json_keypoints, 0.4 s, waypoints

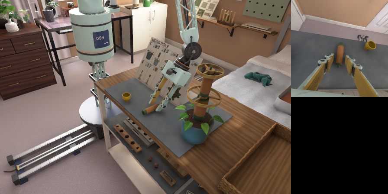R 792 -35 48, -14 -49 -86, -99 6 12, 52. Camera 1377 -596 698, -62 51 -60, 62 78 2
{"arm": {"points": [809.1, 24.0, 150.9, 827.9, -37.5, 43.4, 756.8, -33.0, 52.4]}}

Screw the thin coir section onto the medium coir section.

{"arm": {"points": [808.1, 21.7, 148.0, 827.5, -39.6, 40.6, 756.3, -35.2, 49.2]}}
